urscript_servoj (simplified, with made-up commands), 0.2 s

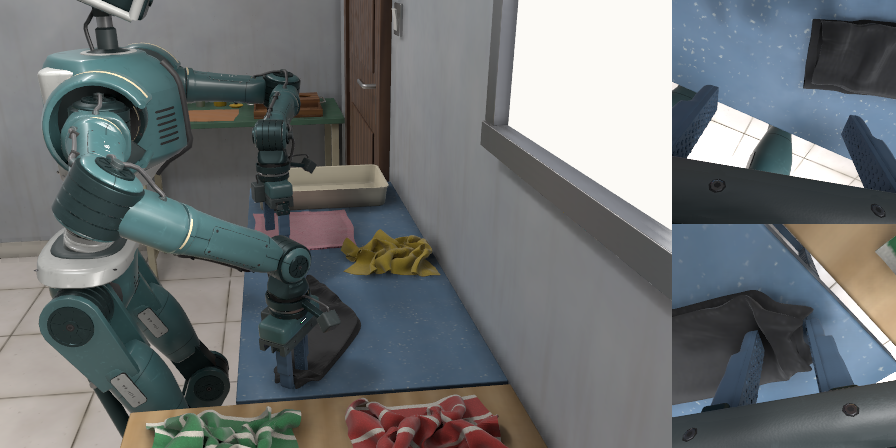R joints 85 81 -118 113 -103 57 -111, 337 -385 814, 3 6 -100, -56 -83 -6, 35. L joints 84 13 -98 112 80 -83 114, 324 -19 912, 1 -1 -100, 25 -97 1, 100. Torso joints 416. Base. Camera 314 -1292 1428, 10 93 -37, 99 -11 -2
right: servoj([1.4803, 1.4217, -2.0623, 1.9745, -1.8014, 0.9927, -1.9381])
right: rq_move(173)
left: servoj([1.4607, 0.2286, -1.7035, 1.9553, 1.4032, -1.4562, 1.9978])
left: rq_move(23)
set_torso([0.416])
set_base([0.000, 0.000, 0.0000])

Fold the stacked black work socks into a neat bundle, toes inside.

right: servoj([1.5297, 1.3798, -2.1339, 1.9593, -1.8023, 0.9764, -1.9090])
right: rq_move(197)
left: servoj([1.4596, 0.2263, -1.7040, 1.9500, 1.4040, -1.4559, 1.9950])
set_base([0.000, 0.000, 0.0001])
